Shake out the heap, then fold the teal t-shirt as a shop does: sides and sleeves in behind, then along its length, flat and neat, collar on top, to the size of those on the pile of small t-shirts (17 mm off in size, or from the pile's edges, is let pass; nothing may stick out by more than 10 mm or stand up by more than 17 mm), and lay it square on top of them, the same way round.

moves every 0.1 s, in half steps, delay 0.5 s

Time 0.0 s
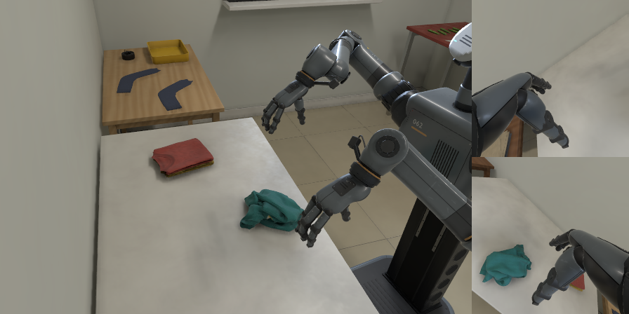C535 R538643499499600500409499459096t517487622i529606624m506607625r482607621e603609590 L549647395501600500591499541096t517513622i529394623m506393625r482393621e641641363

hold
B504500495
B513500482
B526499463
R492504501 L490504501 B537498447
R489506504 B544497438
B546497437
B544498441
B537498451
B528499462
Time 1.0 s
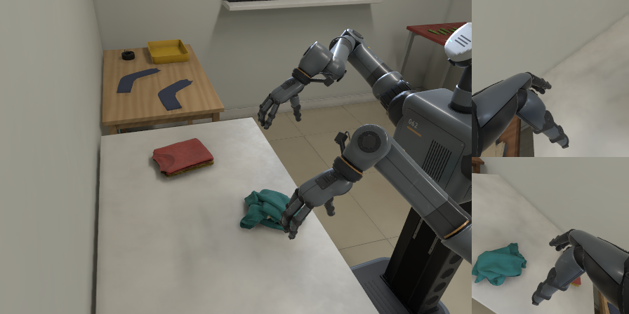C535 R534642506499600500406499466096t517487622i529606624m506607625r482607621e603609591 L537646401500600500594500534096t517513622i529394623m506393625r482393621e629641362

B516499478
R506496498
R507496496 L509496495
hold
hold
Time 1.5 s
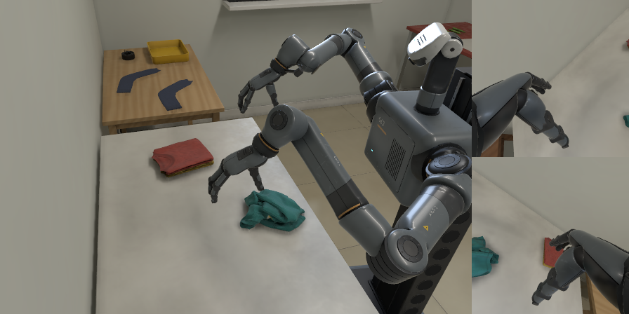C535 R518643530499600500401499488096t517487622i529606624m506607625r482607621e607610597 L497647427501600500599499512096t517513622i529394623m506393625r482393621e579641369

hold
hold
hold
hold
hold
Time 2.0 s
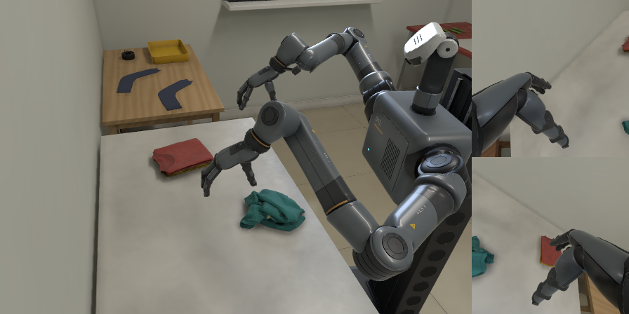C535 R518642531499600500401499490096t517487622i529606624m506607625r482607621e607609598 L495647429500600500600500510096t517513622i529394623m506393625r482393621e572641371

hold
Rm500499500
Rm500488501r501494501
Rm500457489r503467498
Ri500499500m500442465r505439475
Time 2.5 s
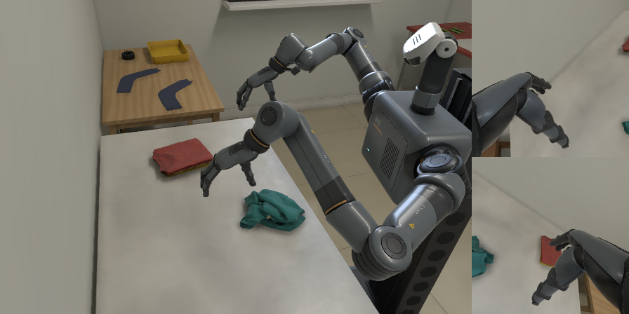C535 R517643532499600500400499490096t517487622i529606624m506607625r482607621e607609598 L495647429501600500600499510096t517513622i529394623m506393625r482393621e572641371

Rm500456456r504445454
Rm500480466r502470451
Rr500492473
Rm500498493
Rm500499495r500500495
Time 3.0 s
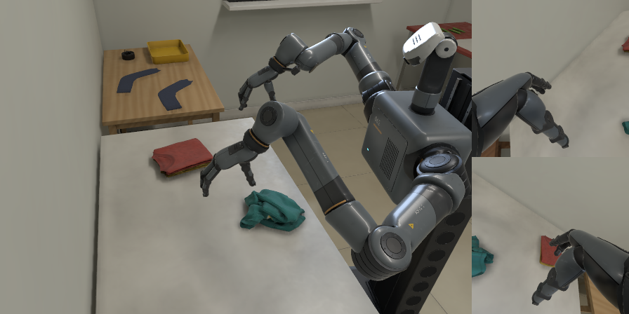C535 R517643532499600500400499490088t517487622i529606624m506577620r484585621e607609598 L495647429501600500600499510096t517513622i529394623m506393625r482393621e571641371

hold
hold
hold
Re496506501
hold
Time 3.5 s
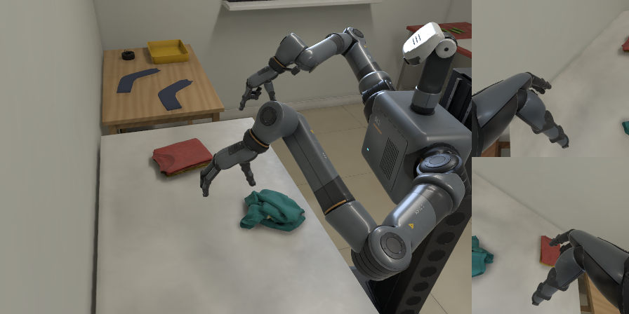C535 R517643532499600500400499490071t517487622i529605624m506544577r487540571e607609598 L495647429501600500600499510096t517513622i529394623m506393625r482393621e571641371

R499498498
Re495508504
hold
Re493512504
hold
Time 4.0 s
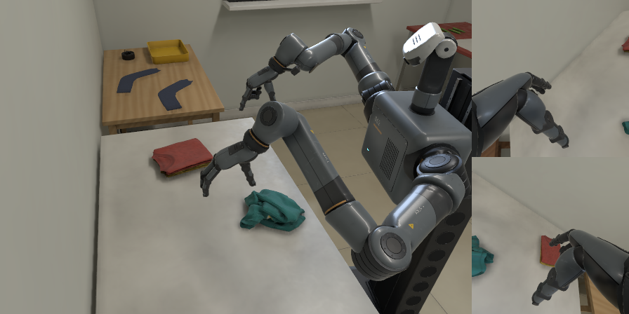C535 R517643532499600500400499490071t517487622i529605624m506544575r487540567e607610598 L495647429501600500600499510096t517513622i529394623m506393625r482393621e571642371

R499500498e491514503
Re489520506
R501498497e489520506
Re485528507
R499500498500498500500e477542508
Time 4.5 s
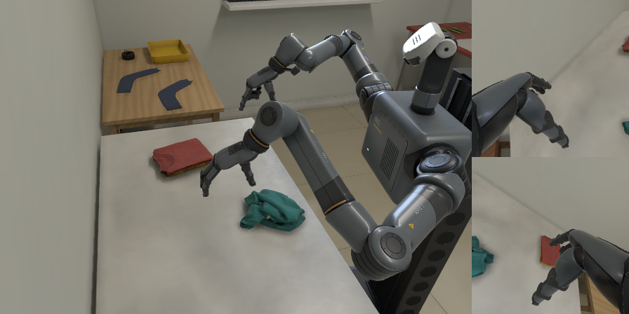C535 R517643532499600500400499491071t517487622i529605624m506544575r487540567e606612599 L495647429501600500600499510096t517513622i529394623m506393625r482393621e571641371

R499500498e470550504
Re467558503
Re461568498
Re455572492
R499500498e455572485
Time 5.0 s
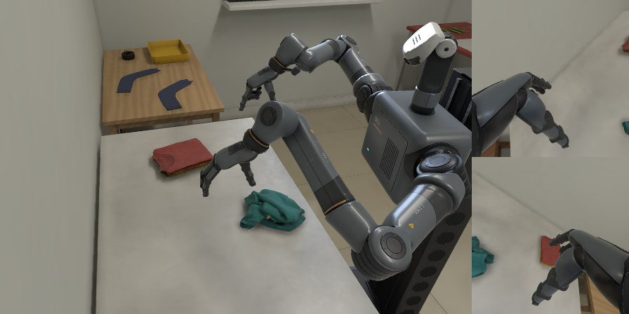C535 R517643532499600500400499491071t517487622i529605624m506544575r487540567e603617600 L495647429501600500600499510096t517513622i529394623m506393625r482393621e571641371

Re455572479
R501502496t500505501i499490501e463552478
R503510489500504500500t500510502i499485502e487512492
R501520478500506500500t500510501i499485501e498488501
R503528470500510500500t500512500i499487500
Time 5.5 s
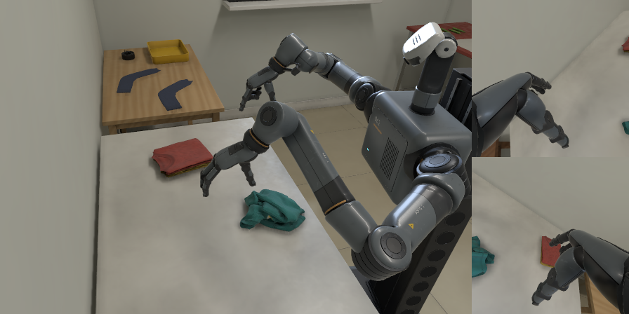C535 R517643532499600500400499490071t517487622i529605624m506544575r487540567e593635600 L495647429501600500600499510096t517513622i529394623m506393625r482393621e571642371

R501536460500512500500t500512500i499489500
R499544454500514500500t500512500i499488500
R498550450500516500500t500514500i499488500e451538468
R498550450500516500500t500512500i499488500e439570449
R500550449500516500500t500510500i500494500e448552452
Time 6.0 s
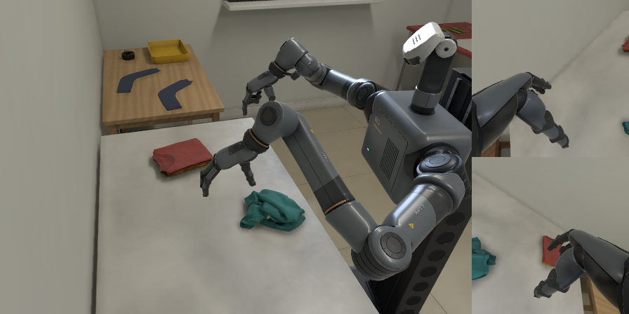C535 R517646529499600500400499494053t517497624i527589625m506544575r487540567e586644597 L495647429501600500600499510096t517513622i529394623m506393625r482393621e571641371

R501552451500516500500t500508500i500494500e463528464
R499552454500516500500t500508500
R497552454500516500500t500505499i499490498m500500499r500500499
R497554454500516500500t500499500i500499500m500501500r500499500
R497554454500514500500t500501500i500500499m500500501
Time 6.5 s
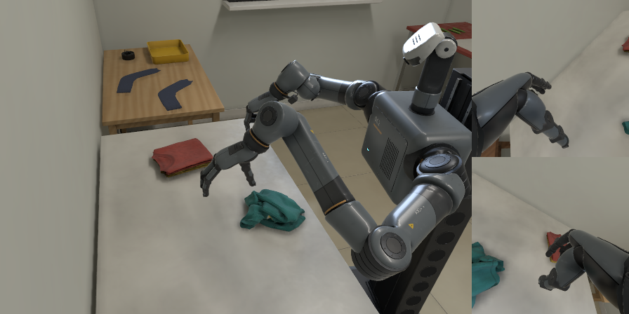C535 R517659516500600500400500508024t517516624i526571625m506544575r487540567e575651590 L495647429501600500600499510096t517513622i529394623m506393625r482393621e571642371

R496554455500514500500t501513498i499490497m500500499r500500499
R496554457500512500500t500501500i500502500m500499500r500501500
R497552461500510500500t500503499i500499500
R497550465500510500500t499496501i500508502m500500501r500500501
R497540472500508500500
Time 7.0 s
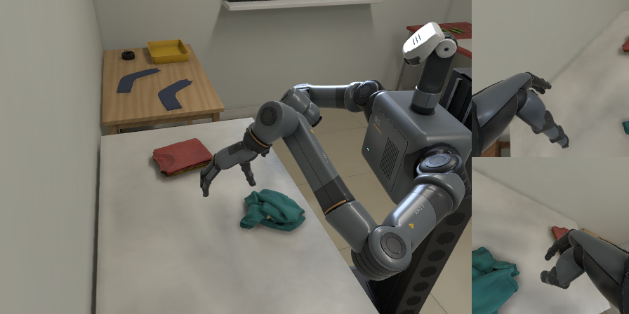C535 R516672504500600500403500523013t517524623i525563624m506544574r487540566e566658580 L495647429501600500600499510096t517513622i529394623m506393625r482393621e571641371

R497528480
R498518488498502501500
R501508496
hold
hold
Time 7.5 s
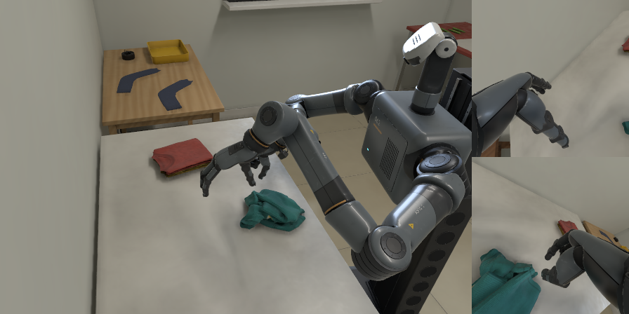C535 R515687493500600500406500534009t517528623i525563624m506543575r487541567e560665569 L495647429501600500600499510096t517513622i529394623m506393625r482393621e571641371

hold
R500504500500502500500
R501508502500504500500
R501514502500506500500
R503520501500508500500e499502496
R503524501500510500500
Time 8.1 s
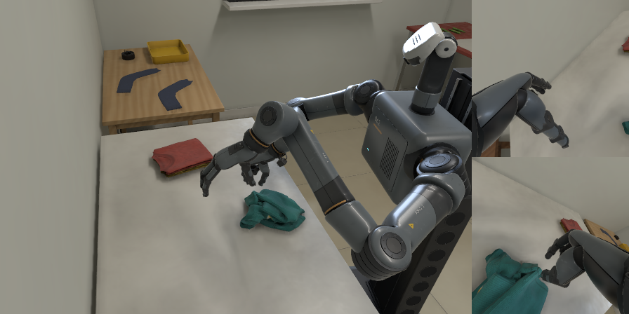C535 R515692489500600500407500536012t517526623i525567625m506544575r487540567e559667566 L495647429501600500600499510096t517513622i529394623m506393625r482393621e571641371

R503526501501510502500
R503528501500510500500
R503528501500510500500
R503524501500510500500
R502520499500508500500
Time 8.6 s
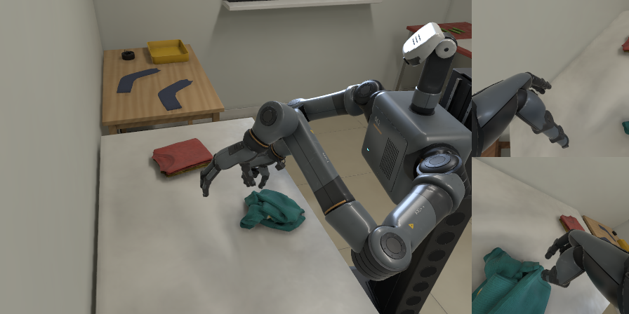C535 R515695490500600500409500541012t517526623i525567625m506544575r487540567e560668566 L495647429501600500600499510096t517513622i529394623m506393625r482393621e571642371

R500516500500506500500
R501512502500504500500
hold
hold
hold
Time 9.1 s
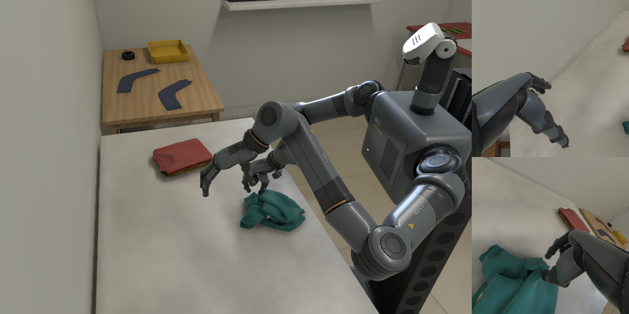C535 R515703490500600500413500550012t517526623i525567625m506544575r487540567e561671564 L495647429501600500600499510096t517513622i529394623m506393625r482393621e571642371

hold
Rt500505500i499495500
hold
Rt500505500i499495500
Rt500504500i499495500
Rt500504500i499495500
Rt500504500i499494500
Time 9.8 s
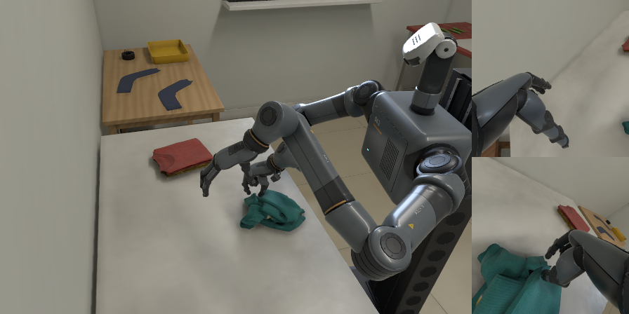C535 R515705490500600500414500552012t517526623i525567625m506544575r487540567e561673563 L495647429501600500600499510096t517513622i529394623m506393625r482393621e571642371

Rt500504500i499494500
Rt500504500i499494500
Rt500504500i499494499
Rt500505500i499493498
Rt500505500
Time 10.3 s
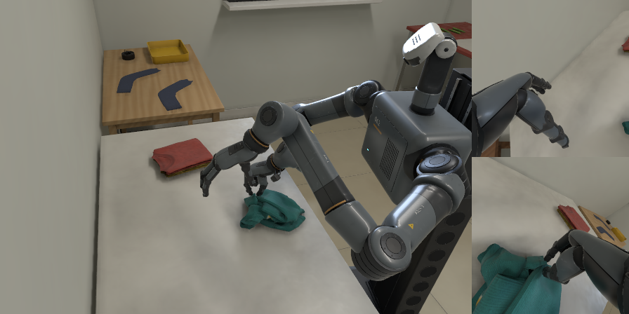C535 R515705490500600500414500552001t517534624i524558625m506544575r487540567e561673563 L495647429501600500600499510096t517513622i529394623m506393625r482393621e571642371

Rt500505500
Rt501507500
Rt501510498i499494498m500500499
Rt503525489i498477489m500500497r500500497
Rt506538478i497463476
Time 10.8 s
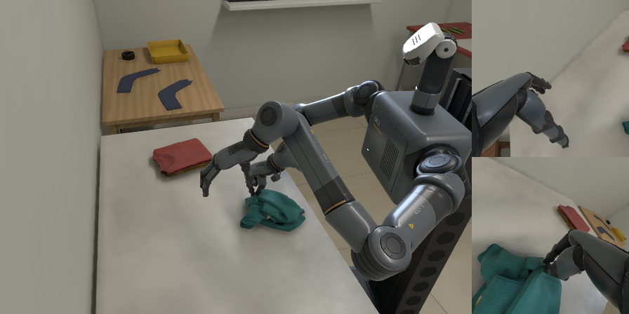C535 R515705490500600500414500552000t517539624i524550625m506544575r487540567e561673563 L495647429501600500600499510096t517513622i529394623m506393625r482393621e571642371

Rt509542474i497459470m500500497r500500497
Rt511536478i498467474m500500497r500500497
Rt510531482i498475480m500500497r500500497
Rm500500497r500500497
Rm500500497r500500497
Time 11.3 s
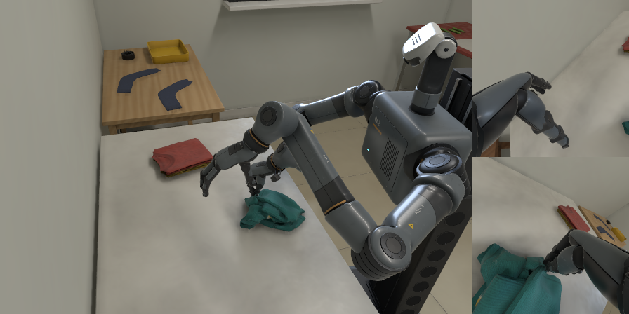C535 R515705490500600500414500552000t514544624i524548624m506544573r487540565e561673563 L495647429501600500600499510096t517513622i529394623m506393625r482393621e571642371

Rm500500497
Rm500500497r500501497
hold
Rm500499498
Rr500501499
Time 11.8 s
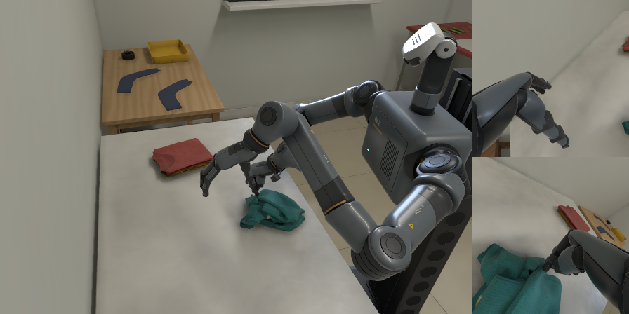C535 R515705490500600500414500552000t511554619i523536618m506547571r487540561e561673563 L495647429501600500600499510096t517513622i529394623m506393625r482393621e571642371

hold
Rm500499499r500501499
Rt512527483
hold
Ri499479482
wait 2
Ri499480483
hold
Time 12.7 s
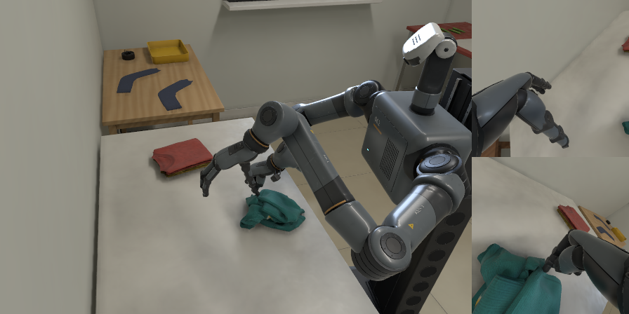C535 R515705490500600500414500552000t510558618i522533616m506551570r486542556e561673563 L495647429501600500600499510096t517513622i529394623m506393625r482393621e571642371

hold
Rt511525485
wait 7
Rt512525484
hold
R500498500
R502494499t511525484
R502486499500498500500
R503478501500494500500
R503472503500492500500t511524485
R505468503500492500500i499481484
R505466503500492500500e492478507
R505464503500492500500e485462513
R505464503500492500500t506483507i501518509m500496501r500499503e484454516
R505464503502492499500t505482506i501519509m500495502r500498506e486456515
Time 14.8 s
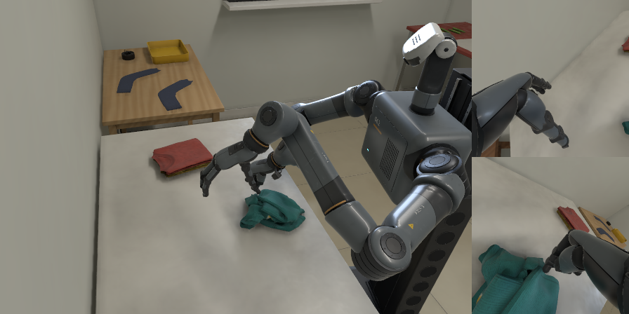C535 R516702490500600500413500550000t510559617i522532616m506551570r486542556e561672564 L495647429501600500600499510096t517513622i529394623m506393625r482393621e571642371

R503466501500492500500i501516507m500495503r500498507e488456515
R504468501500492500500m500496502r500499506e491464511
R503474503500494500500t503494502i500507503e495470510
R503480501500496500500t503493502i501508503e495472510
R503488501i501509503r500500501e496478506
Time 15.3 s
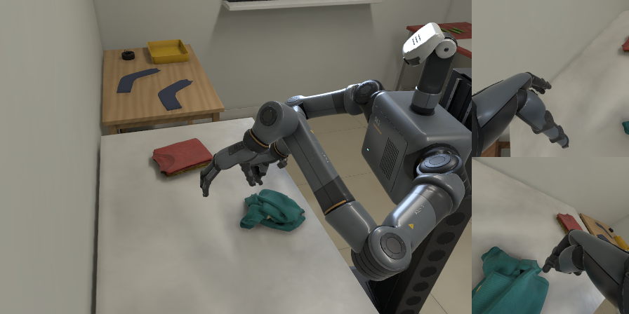C535 R517693491500600500410500544000t511559617i522533617m506551570r486542556e559664567 L495647429501600500600499510096t517513622i529394623m506393625r482393621e571642371

R500494500499498498500t502493502m500499501
R500498500t502496501i501507503m500499500
R500500500500500500500m500500498r500500498
Rt501496501m500500497r500500497
Ri501509503
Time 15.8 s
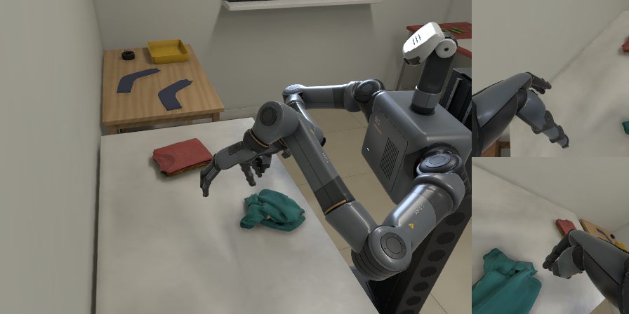C535 R518685491499600500407499537000t512548620i523542622m506544573r487540565e556654570 L495647429501600500600499510096t517513622i529394623m506393625r482393621e571641371

Rt499488503i502521506m500499505r500499502
Rt498470506i503535507m500505528r501497518
Rt496452503i505553502m500537550r499520550
Rt502455499i504546496m500561544r496555554
Rt503468496i503529495m500556523r495569535
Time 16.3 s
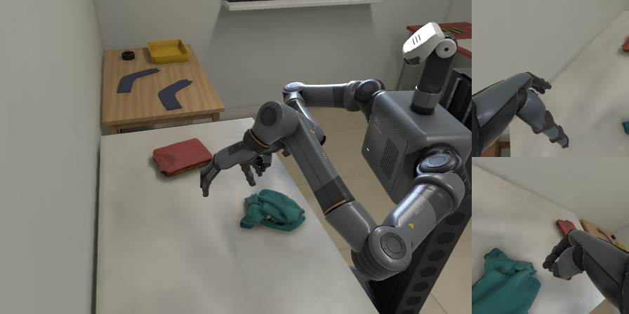C535 R518684491500600500407500536000t511548619i523542622m506544572r487540564e556653571 L495647429501600500600499510096t517513622i529394623m506393625r482393621e571641371

Rt506484497i501514496
Rt504490498i501509497m500511499r498517499
Ri501506498r499506499
Rt502497500m500502500
Rt501504502i500501500m500498500r500499500
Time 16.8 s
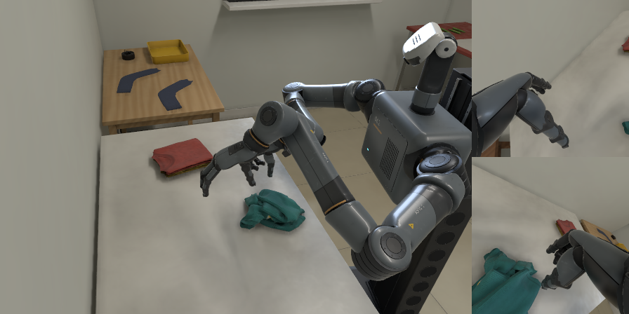C535 R518684491500600500407500536044t508512625i527584628m506561613r487544600e556653571 L495647429501600500600499510096t517513622i529394623m506393625r482393621e571641371

R501500502500496500500t501515502i499494501m500492500r501492500
R499500503500492500500t501518502i499489501m500488500r501488500
R499500504501486502500t501510500i499488500m500487500r501489500
R499500504499478503500t501508500i499490500m500488500r501489500
R498500507498474501500t500510500i499489500m500488500r501489500
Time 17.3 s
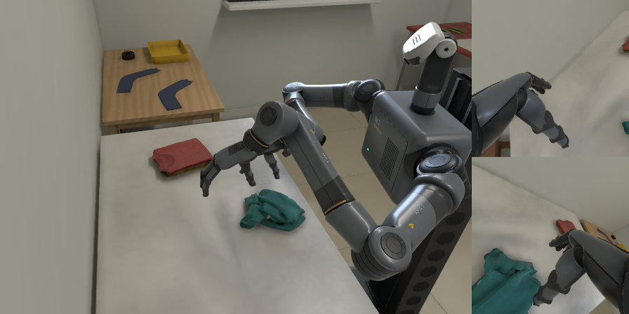C535 R518684491500600500407500536096t515486621i529605624m506607624r482606621e556653571 L495647429501600500600499510096t517513622i529394623m506393625r482393621e571641371

R497500509498470501500t500506500i499489500m500489500r501489500
R497502509499468503500t500505500i500496500m500495500r500495500
R499502509499468503500t500504500i500496500m500496500r500496500
R498500507499468503500t500506500i500497500m500499500
R498502507498468501500t500499500i500499500r500499500
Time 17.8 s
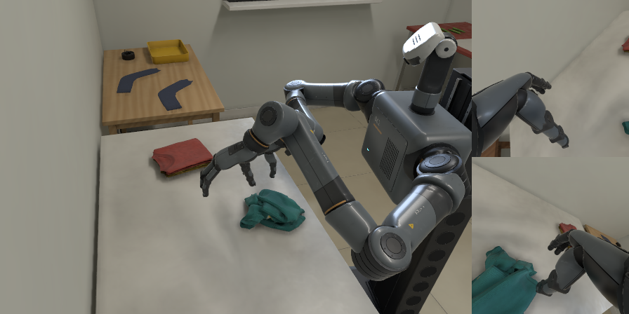C535 R518684492499600500403499526072t517503623i528591625m506591624r483592621e558652574 L495647429501600500600499510096t517513622i529394623m506393625r482393621e571641371

R498502507498468501500t500503500i500498500m500499500r500499500
R499502509499468503500t501500500i500500499
R501502508499468503500t500501500e533474529
R500502506499466503500e528474522
R497504505498468501500
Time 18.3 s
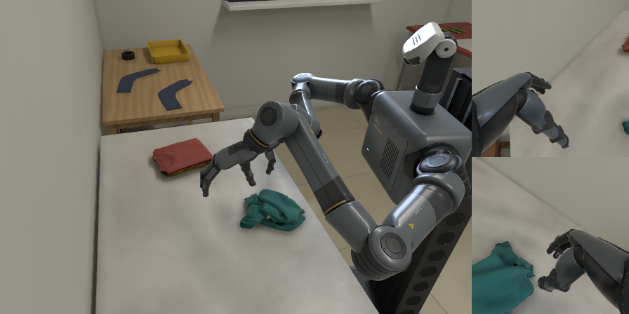C535 R517684494497600499400497496052t517513624i527581625m506581624r484581621e566648584 L495647429501600500600499510096t517513622i529394623m506393625r482393621e571641371

R498504507498468501500i500500501
R500502506499468503500
R500504506499468503500
R499504504498468501500
R501504504498468501500
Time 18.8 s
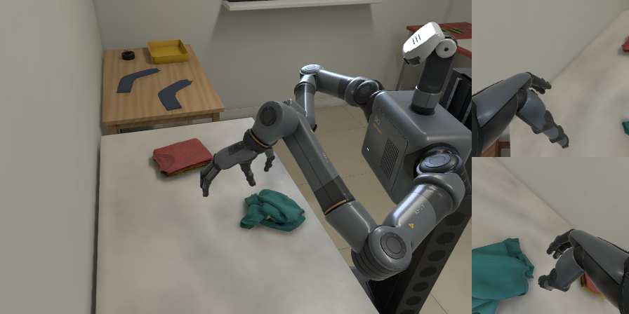C535 R517685496496600497407495464050t517514624i527580624m506580624r484581621e575642591 L495647429501600500600499510096t517513622i529394623m506393625r482393621e571641371

R501504504499468503500
R501504504499468503500
R501504504498466501500
R501506504498468501500
R501506502497470503500
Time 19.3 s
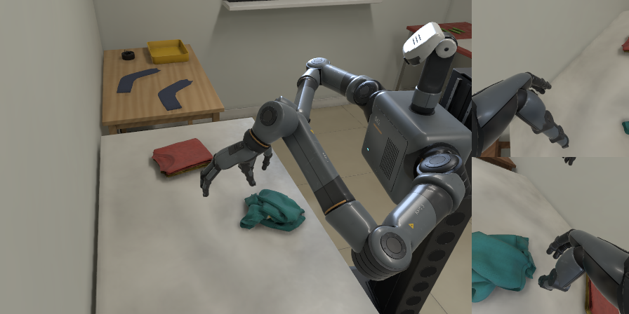C535 R517686498496600495420494440050t517514624i527580625m506580624r484581621e581637595 L495647429501600500600499510096t517513622i529394623m506393625r482393621e571641371

R503504503493470504500
R505506503484474503500
R504510505478478503500
R504512507477480506500
R504514507475480506500e513508506
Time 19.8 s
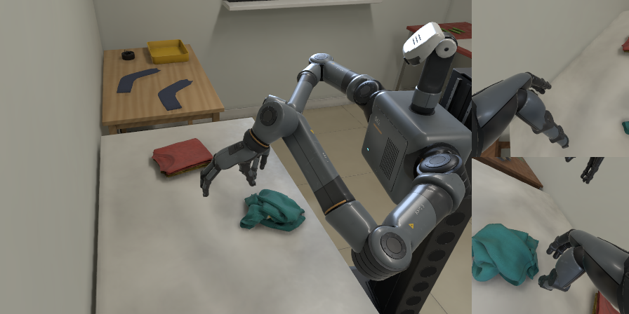C535 R517687498496600492446492416050t517514624i527580625m506580624r484581621e582633596 L495647429501600500600499510096t517513622i529394623m506393625r482393621e571641371

R506516506474480504500e510520505
R508518504474480504500e507536502
R508520504474478504500
R506520506474478504500
R508522506474480504500
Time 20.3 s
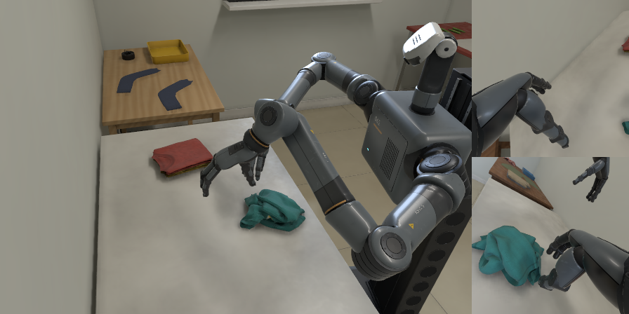C535 R518689499495597476467476409050t517514624i527580625m506580624r484581621e585633597 L495647429501600500600499510096t517513622i529394623m506393625r482393621e571641371

R508522504474480504500
R508520504477482506500
R506518504478484505500e506566481
R505516503484486503500e508562480
R504512501488490502500e505544484
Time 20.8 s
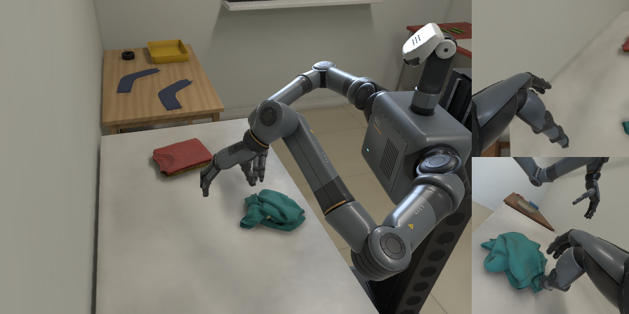C535 R519694500497588453487453413050t517514624i527580625m506580624r484580621e588644598 L495647429501600500600499510096t517513622i529394623m506393625r482393621e571642371

R502506499e501522491
R500502500498498501500
hold
hold
R500506500
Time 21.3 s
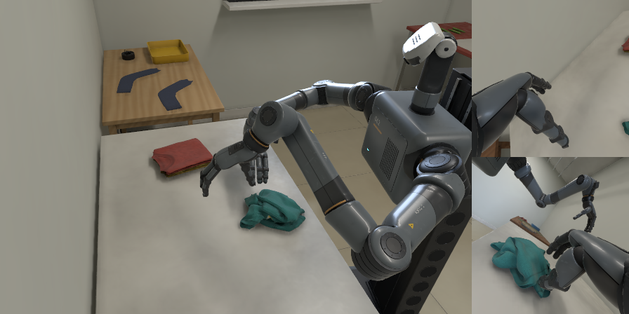C535 R521699501502577436502436423050t517514624i527580625m506580624r484580621e590661594 L495647429501600500600499510096t517513622i529394623m506393625r482393621e571641371

R500512500
R499518498
R499522496
R498524494
R499526492
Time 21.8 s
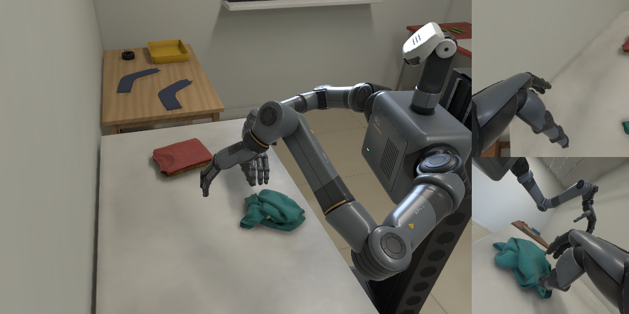C535 R522700501504574433505433426050t517514624i527580625m506580624r484580621e590664592 L495647429501600500600499510096t517513622i529394623m506393625r482393621e571641371

R499522492
R499518492
R499512490
R498508488
R501506483
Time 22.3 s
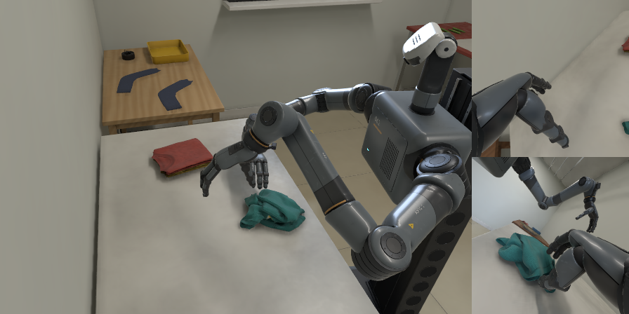C535 R521705500504574433505433426050t517514624i527580625m506580624r484580621e589667591 L495647429501600500600499510096t517513622i529394623m506393625r482393621e571641371

R501504478
R503502478
R503502478t500498500
R502502480
R502502487e493496498
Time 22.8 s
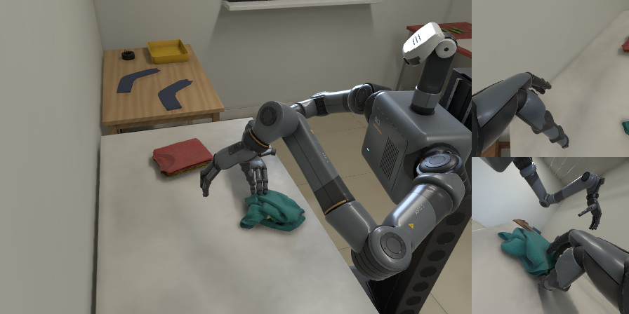C535 R521710498504574433505433426050t517514624i527580625m506580624r484580621e588670589 L495647429501600500600499510096t517513622i529394623m506393625r482393621e571641371

Rt500497500e494494500
hold
hold
Rt500496501
hold
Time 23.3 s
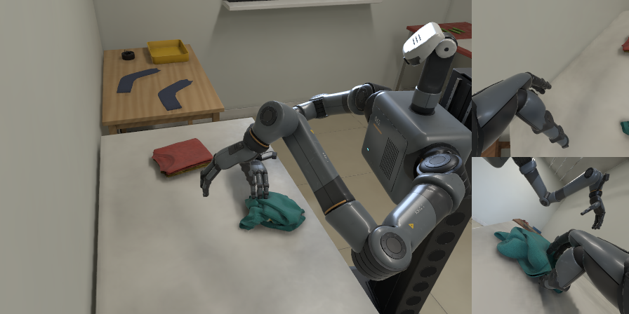C535 R521710492504574433505433426048t517515623i527580625m506580624r484580621e587672587 L495647429501600500600499510096t517513622i529394623m506393625r482393621e571641371

hold
Rt499495500
Rt500499500i500498500m500498500r500498500
Rt500504500i500495500m500495500r500495500
hold
Rt500504500i499494500m500495500r500495500
Rt500504500i499494500m500495500r500495500
Rt500504500i499494500m500495500r500494500
Rt500505500i499493500m500495500r500494500
Rt500505500i499493500m500495500r500494500
